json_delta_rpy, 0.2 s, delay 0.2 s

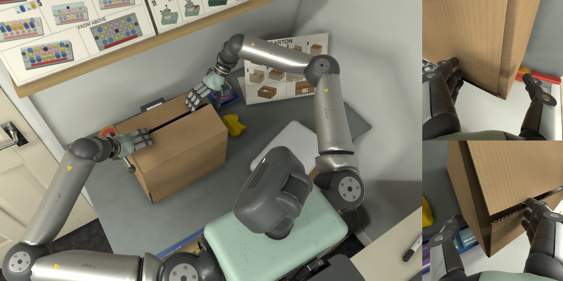R 629 -114 276, -13 54 -83, -1 84 55, 113, tips 0 -66 145, 23 65 146, 0 65 146, -23 64 147. L 576 192 281, 37 -46 -81, 11 89 -45, 112, tips 0 66 145, 23 -67 146, 0 -64 147, -23 -65 147. Camera -100 259 1258, 49 -27 -83, -48 -88 1

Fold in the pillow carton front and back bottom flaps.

{"right": {"position": {"x": -0.1, "y": -0.5, "z": -7.9}, "rotation": {"roll": 0.2, "pitch": -1.5, "yaw": -0.4}, "grip": 0.77}, "left": {"position": {"x": -0.7, "y": 0.1, "z": -10.2}, "rotation": {"roll": -0.2, "pitch": 6.2, "yaw": -0.1}, "grip": 0.75, "index": {"index_x": 0.0, "index_y": 0.9, "index_z": 0.1}, "middle": {"middle_x": 0.0, "middle_y": -1.6, "middle_z": 0.1}}}
